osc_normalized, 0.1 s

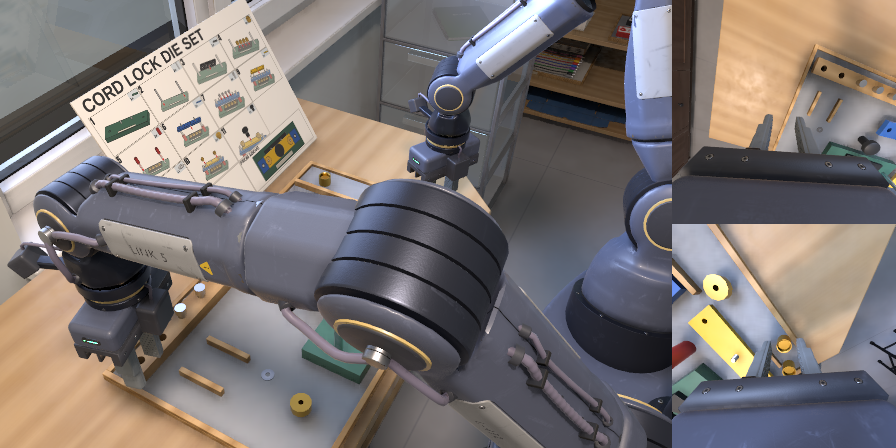R 391 -261 36, 0 0 -100, -50 -87 0, 35. L 530 293 161, 0 0 -100, 24 -97 0, 32. Base. Camera 147 561 740, 35 -65 -67, -88 -47 0

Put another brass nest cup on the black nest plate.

[-0.001, 0.000, -0.008, 0.000, 0.000, 0.000, 0.36, 0.000, 0.000, 0.000, 0.000, 0.000, 0.000, 0.42, 0.000, 0.000, 0.000]
